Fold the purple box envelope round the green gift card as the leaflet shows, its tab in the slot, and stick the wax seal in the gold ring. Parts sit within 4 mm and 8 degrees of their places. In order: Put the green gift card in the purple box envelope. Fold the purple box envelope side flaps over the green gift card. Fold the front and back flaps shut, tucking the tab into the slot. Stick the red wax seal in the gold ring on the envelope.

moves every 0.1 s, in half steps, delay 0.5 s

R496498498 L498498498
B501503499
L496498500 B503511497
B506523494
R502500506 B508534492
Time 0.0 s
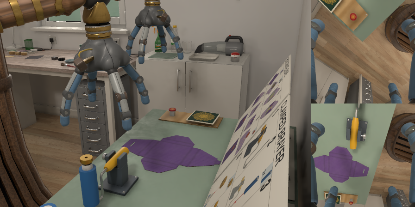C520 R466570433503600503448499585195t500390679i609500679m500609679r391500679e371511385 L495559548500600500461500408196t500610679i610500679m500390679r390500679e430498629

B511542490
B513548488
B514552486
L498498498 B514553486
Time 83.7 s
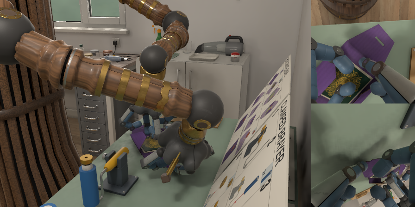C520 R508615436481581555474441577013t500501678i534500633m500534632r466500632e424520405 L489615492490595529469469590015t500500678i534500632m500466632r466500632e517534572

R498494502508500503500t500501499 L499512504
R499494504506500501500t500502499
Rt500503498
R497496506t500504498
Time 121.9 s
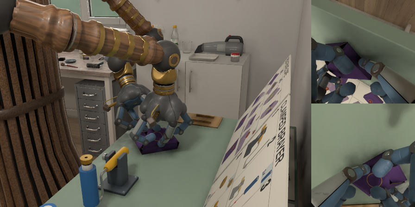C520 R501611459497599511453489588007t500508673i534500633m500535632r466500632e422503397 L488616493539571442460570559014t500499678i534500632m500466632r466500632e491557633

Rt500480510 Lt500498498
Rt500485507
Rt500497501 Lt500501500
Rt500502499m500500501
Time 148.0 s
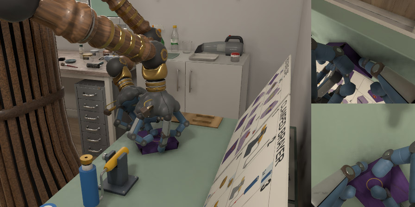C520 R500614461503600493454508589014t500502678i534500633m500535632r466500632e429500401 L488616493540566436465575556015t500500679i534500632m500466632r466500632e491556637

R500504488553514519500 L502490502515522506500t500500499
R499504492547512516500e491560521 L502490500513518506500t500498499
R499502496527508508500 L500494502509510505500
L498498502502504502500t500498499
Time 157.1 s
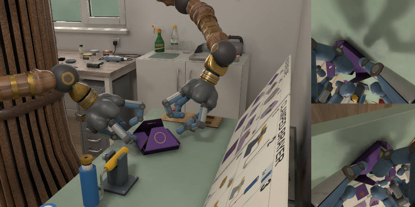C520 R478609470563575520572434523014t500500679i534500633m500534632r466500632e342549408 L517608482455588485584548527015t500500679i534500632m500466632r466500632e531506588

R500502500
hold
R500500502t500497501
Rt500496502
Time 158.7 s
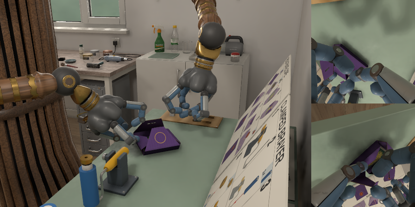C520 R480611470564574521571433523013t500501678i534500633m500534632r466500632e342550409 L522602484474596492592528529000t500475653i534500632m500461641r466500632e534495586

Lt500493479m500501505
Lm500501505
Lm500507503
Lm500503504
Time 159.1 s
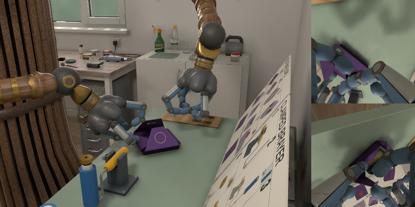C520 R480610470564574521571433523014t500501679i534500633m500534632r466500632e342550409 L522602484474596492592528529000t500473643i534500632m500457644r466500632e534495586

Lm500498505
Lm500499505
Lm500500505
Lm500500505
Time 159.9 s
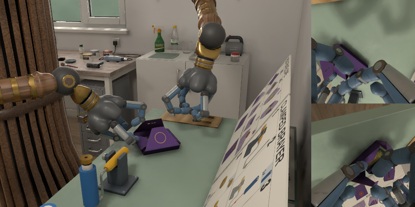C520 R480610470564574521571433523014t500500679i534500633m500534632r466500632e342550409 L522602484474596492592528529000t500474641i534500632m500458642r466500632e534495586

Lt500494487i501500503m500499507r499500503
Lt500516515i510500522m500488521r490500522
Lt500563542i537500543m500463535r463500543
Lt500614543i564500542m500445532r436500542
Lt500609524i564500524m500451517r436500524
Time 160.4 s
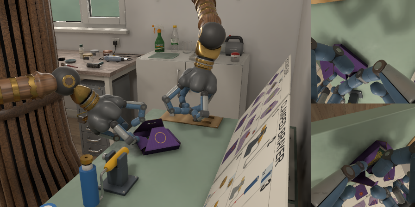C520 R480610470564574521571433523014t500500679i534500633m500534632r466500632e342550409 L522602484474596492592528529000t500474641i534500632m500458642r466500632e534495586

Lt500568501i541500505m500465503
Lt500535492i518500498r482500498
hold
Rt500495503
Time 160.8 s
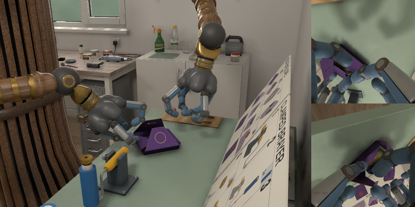C520 R480610470564574521571433523015t500500679i534500633m500534632r466500632e342550409 L522602484474596492592528529054t500509671i555500666m500436671r446500666e534495586

hold
hold
hold
Rt500494503
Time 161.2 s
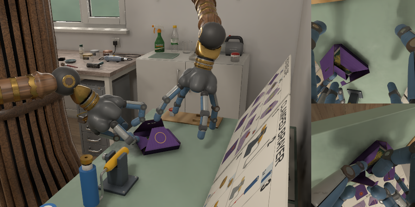C520 R480610470564574521571433523015t500500679i534500633m500534632r466500632e342550409 L522602484474596492592528529194t500604681i608500679m500391679r392500679e534495586

Rt500493503 L499498504501498496500
L497496506504498485500e503468481
L495498507507498477500
Rt500494503 L493508505510500472500
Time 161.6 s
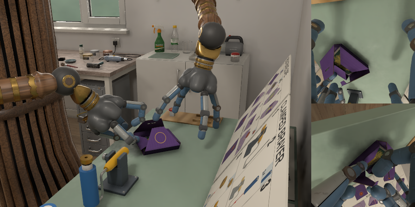C520 R480610470564574521571433523014t500500679i534500633m500534632r466500632e342550409 L522602484474596492592528529196t500610679i610500679m500390679r391500679e534495586

L490520501508500473500
L492528501507500477500
L496530503506500483500
L498530502
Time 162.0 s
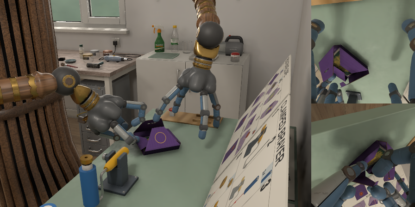C520 R480610470564574521571433523015t500500679i534500633m500534632r466500632e342550409 L522602484481598494593520530196t500610679i610500679m500390679r391500679e534489583

Rt500495502 L498528502501500496500
L498520502
Rt500496502 L496510503
L498506502
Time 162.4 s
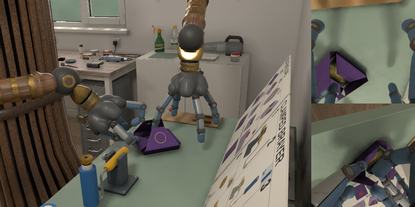C520 R479610470564574521571433523015t500499679i534500633m500534632r466500632e342550409 L521607485499600500595501531196t500610679i610500679m500390679r391500679e533486575

hold
L500500500
L500500500
L498500500
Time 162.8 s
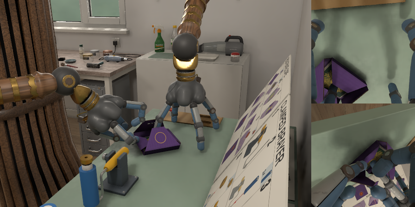C520 R480610470564574521571433523015t500499679i534500633m500534632r466500632e342550409 L521613485502600501595497531196t500610679i610500679m500390679r391500679e533489573

L498500498m499500500
Rt500497502 L498500498
hold
Rt500498501
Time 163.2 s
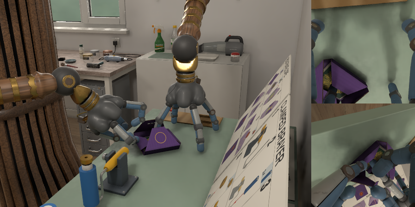C520 R480610470564574521571433523015t500499679i534500633m500534632r466500632e342550409 L521613485502600501595498531196t500610679i610500679m501390679r391500679e533490573

Lm498500500
hold
Rt500499501
L498498500
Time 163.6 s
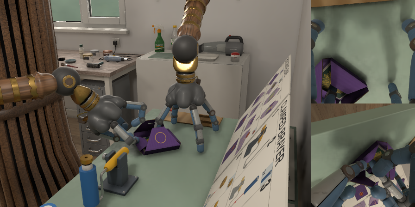C520 R480611470564574521571433523016t500498680i534500633m500534632r466500632e342550409 L521613484502600501595498531196t500610679i610500679m501390679r391500679e532490573

Rt500500501 L498496500
Rt500501499 L500492502e499492494
Rt500502499 L501486504
R500498502t500500499 L501476504498500500500m501500500
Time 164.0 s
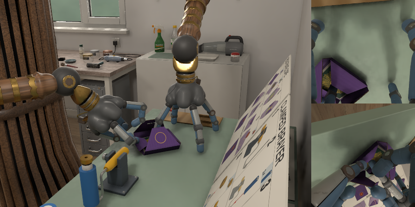C520 R480611470564574521571433523016t500498680i534500633m500534632r466500632e342550409 L521613484502600501595498531196t500610679i610500679m500390679r391500679e532490573

R502494500t500497501 L501468506497500506500
R500490500 L503464506496500513500
R494490501498500502500t500498501 L505468505495502521500
R490490499 L505474503491502525500
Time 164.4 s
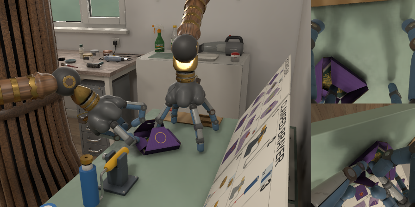C520 R480611470564574521571433523014t500500679i534500633m500534632r466500632e342550409 L521612484502600501595498531196t500610679i610500679m499390679r391500679e533488572

R485490496499500504500t500501500 L506484503490500530500e501532538
R481494497499500506500 L506494501492498529500e498538529
R481498497499500506500 L506500499491500525500
R486500498499500504500t500501499 L502502498492500517500
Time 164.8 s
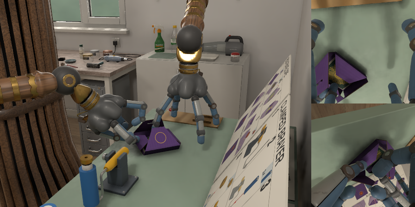C520 R479609470563575520571433523016t500498679i534500633m500534632r466500632e342549408 L522605484493600498595507530196t500610679i610500679m500390679r391500679e534487579

R492498501
R496498503 L498498502500500502500
hold
hold
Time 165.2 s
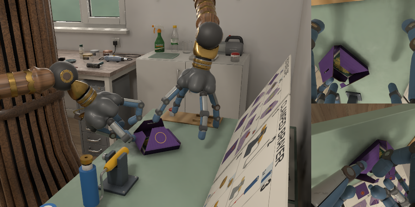C520 R476608469561577520574436523015t500499679i534500633m500534632r466500632e341547406 L522603484472596492591529529196t500610679i610500679m500390679r391500679e534494586

Lt500494502i497500502m500503501r503500501
Lt500469510i482499507m500514506r518499507
Lt500430511i455497512m500540512r545498512
Lt500400497i429496509m499565510r570497509
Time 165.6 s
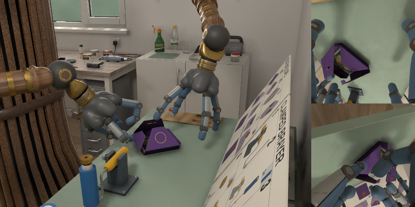C520 R475608468560578519574437524014t500500678i534500633m500534632r466500632e341546406 L522603484469595490590533529196t500610679i610500679m500390679r391500679e533496587

Lt500393471i434496503m499564505r566497503
Lt500430471i460498499m499541500r539498499
Lt500468481
Lt500491493i501500500m500502500r499500500
Lt500503502i495501493m500506493r505501493
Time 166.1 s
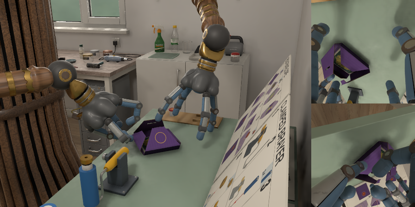C520 R475608468560578519574437524014t500500678i534500633m500534632r466500632e341546406 L522603484469595490590533529131t500562691i584498688m500412688r416499688e533496587

Lt500508506i495503473m501508474r505503475
Lt500522515i500504452m501507451r505503452
Lt500518512i505504451m501496451r494503452
Lt500519512i511502470m501500461r490501472
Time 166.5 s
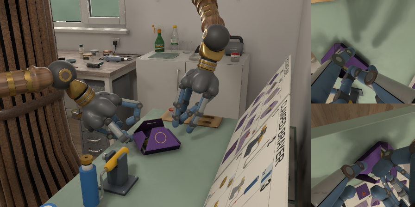C520 R475608468560578519574437524014t500500678i534500633m500534632r466500632e341546406 L522603484469595490590533529000t500475663i533495689m499464690r467496689e533496587

Lt500507504m500496487
Lt500506503i505500497m500496496r495500497
Lm500498498r497500496
R498502502498500500500 L496504501497500505500
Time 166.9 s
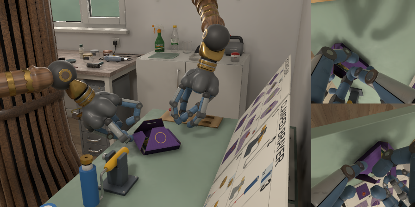C520 R475608468560578519574437524014t500500678i534500633m500534632r466500632e341546406 L522603484469595490590533529000t500483669i524499653m499468662r477499654e533496587

R498508502498500502500 L492516499494500515500
R498514502499500504500 L488528498493500525500
R500516502 L481534497490498530500
R502516502 L477536495490500528500e479566495
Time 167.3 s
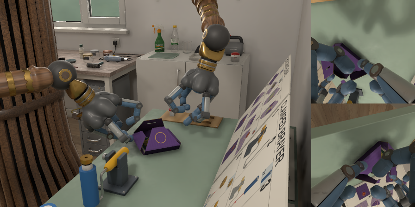C520 R475608468560578519574437524014t500500678i534500633m500534632r466500632e341546406 L522603484469595490590533529012t500498678i534500633m500467634r467500635e533496587

R505510503 L477532495491500523500e480556489
R507504505 L477522495495500519500e482546488
R511502505 L479512497495500511500e489530491
R513500506 L483504496497500505500
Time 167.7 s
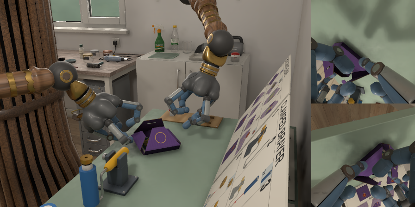C520 R475611468558579519575439524014t500500678i534500633m500534632r466500632e342547406 L520607483457589487585546527015t500500679i534500632m500466633r466500632e531508588

R513500506 L486502498
R511500507 L488500498
R509500505
R502498502 L498498502
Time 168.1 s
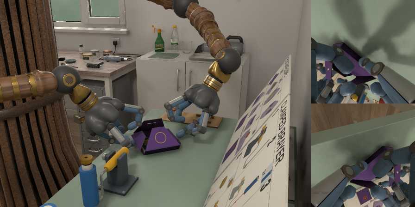C520 R476613469558579519575439524014t500500678i534500633m500534632r466500632e344548407 L515613481442580482576560524015t500500679i534500632m500466633r466500632e527517587

R492498499t500500501 L505498503
R486496498 L511498505
R481494497 L513496506
R481492493500496502500 L514490510502496500500
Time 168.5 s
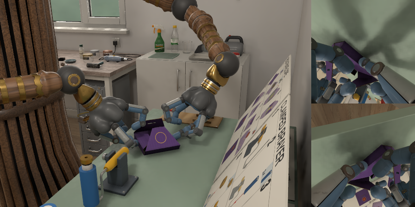C520 R479613470558579519575439524014t500500678i534500633m500534632r466500632e347550407 L512614480441579481575562524015t500500679i534500632m500466633r466500632e527518587

R486484490497490505500t500498500 L513484518502488498500
R496474482495482509500 L508480529503476495500e510478557
R504462471492468515500t500500499e560424435 L502476546505460491500e513468593
R510460466492456517500e574414433 L495474553505448491500e507462612
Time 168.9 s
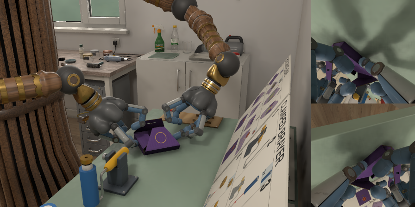C520 R478613469558579519575439524015t500500679i534500633m500534632r466500632e344548407 L514614481441579481575562524015t500500679i534500632m500466633r466500632e527518587

R518464467492452513500e584400434 L483478553505442493500e502458605
R522470469493452511500e591396443 L474484544505444495500e503450580
R525478474495456507500 L470490532506450497500e508440543
R526486480497460505500 L471496524506456499500e509444521
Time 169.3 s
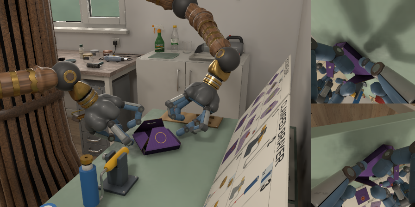C520 R475609466552582522575443534016t500499679i534500633m500534632r466500632e350537397 L516610485447581475573559536015t500500679i534500632m500466633r466500632e529513600

R526492482496464503500 L468496520504458501500e501472522
R526492486496464503500 L466496519504458501500e487518536
R527494488496464503500 L466498519506458501500e474556548
R529496488494464503500 L468498518506458499500e463582552
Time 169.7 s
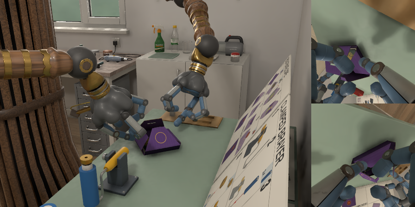C520 R479602459534588532563453562015t500500678i534500633m500534632r466500632e367516385 L513607495465585460554553565015t500500679i534500632m500466633r466500632e531501618

R531498490496460503500 L466500515506454499500e457592542
R535504491498456502500 L463504507506448501500e457592524
R539510491500452500500 L458508502508444503500
R542520496504446499500 L455512494509438505500
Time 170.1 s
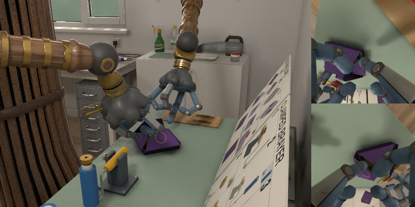C520 R484600455522590538544456579015t500500678i534500633m500534632r466500632e381508383 L507606499479586454530550581015t500500679i534500632m500466633r466500632e528502626

R545530502508444501500 L454516488509434507500
R541540506510450501500 L455520484511436509500
R533544508510460501500 L461520481511444509500
R519540505508472499500e556526539 L472518484509456507500
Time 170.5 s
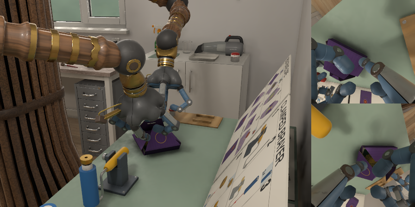C520 R492601453507591541517458589015t500500678i534500633m500534632r466500632e396507386 L500607501495589454498546589015t500500679i534500632m500466633r466500632e518522633

R509526505504484499500 L482512488506472503500
R503512504 L491506495504488501500
hold
hold
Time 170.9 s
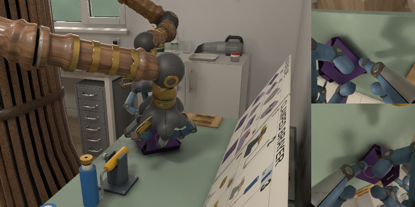C520 R501608453489587547482451586015t500500678i534500633m500534632r466500632e414515396 L491610499510592462454538580015t500500679i534500632m500466633r466500632e507545625

hold
R500498502500500500500 L502500500507498507500
R503498504 L506500497514494516500
R503498506 L507498493519494524500e520492453
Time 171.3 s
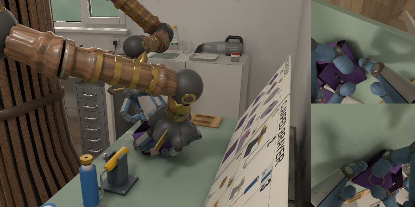C520 R503613454484586549474449582015t500500678i534500633m500534632r466500632e418516399 L489613496514594468439534572015t500500679i534500632m500466633r466500632e504550620

L507498489522494525500
R497498505 L507498489522496525500
R497498505 L503500492519498524500
R497498506 L503500492517498522500
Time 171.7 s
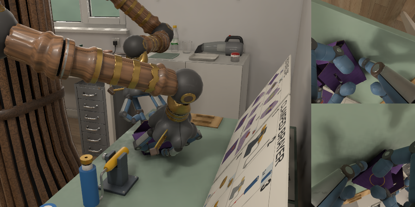C520 R503613454484586549474449582015t500500678i534500633m500534632r466500632e418516400 L489613497510595471437529572015t500500679i534500632m500466633r466500632e505550617

R497498506 L505500491517500518500
R497498506 L505500491514502514500
R497498506t500501500 L503500492510502511500
R495498507498500498500 L501498494505502505500
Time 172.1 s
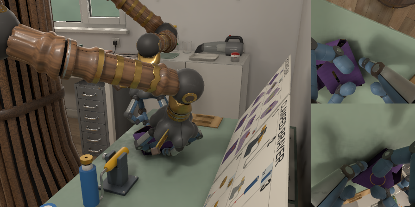C520 R503613455484586549474449582015t500500678i534500633m500534632r466500632e418517400 L490613495493599487431504572015t500500679i534500632m500466633r466500632e508548606

R495498509 L501498496505502503500
R495498509494500499500 L500498498502500502500m500500499
R497498508492500497500 L500500498
R497498508492500497500 L502500498
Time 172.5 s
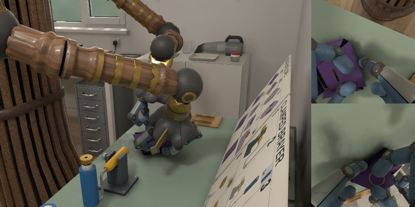C520 R503613456484586549474449582015t500500678i534500633m500534632r466500632e418517400 L491613493480598498432487572015t500500679i534500632m500466632r466500632e510547598

R497498508492500497500 Lt500499499
R497498508492500497500 Lm500499501
R497498506492498497500 Lt500498499
R497500506494500497500
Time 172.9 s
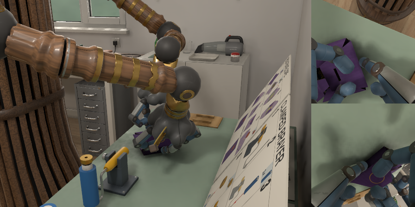C520 R502613457485588546473452583014t500500679i534500633m500534632r466500632e418515399 L491613492477597501433483572015t500501679i534500632m500466632r466500632e511546595

R497500506494500499500t500499500
Lt500498499
hold
hold
